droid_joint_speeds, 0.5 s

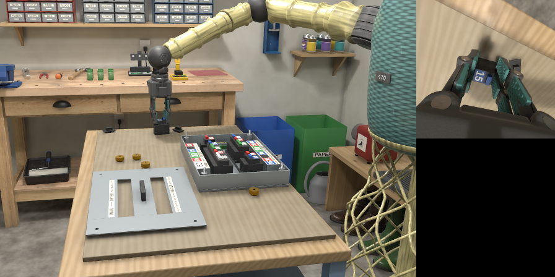R joints 112 71 47 91 -83 -68 106, 701 -614 73, 0 0 -100, -100 -1 0, 33. Torso joints 746. Base. Camera 1054 1020 528, -30 -90 -31, -95 31 2

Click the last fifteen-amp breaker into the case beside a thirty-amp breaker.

[0.08, 0.02, 0.00, 0.02, 0.01, -0.07, 0.00, 0.79, 0.000, 0.000, 0.000, 0.000]
